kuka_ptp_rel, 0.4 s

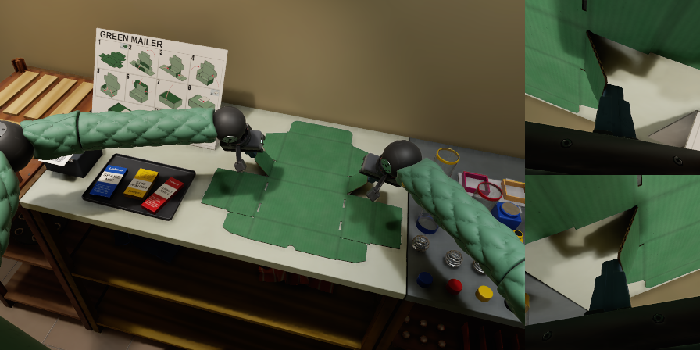R joints 105 53 -105 94 -93 56 -135, 938 -320 62, 49 20 -85, -4 98 20, 0. L joints 98 31 -95 94 71 -67 74, 924 23 62, 51 -16 -85, -4 98 -21, 0. Torso joints 461. Base. Camera 44 -240 896, 68 18 -71, 29 -96 4

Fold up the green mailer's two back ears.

R: PTP_REL {A1 -0.49, A2 -2.21, A3 2.08, A4 -2.40, A5 7.86, A6 2.37, A7 -1.93}
L: PTP_REL {A1 -0.48, A2 -2.11, A3 2.16, A4 -3.36, A5 6.75, A6 0.85, A7 -2.06}
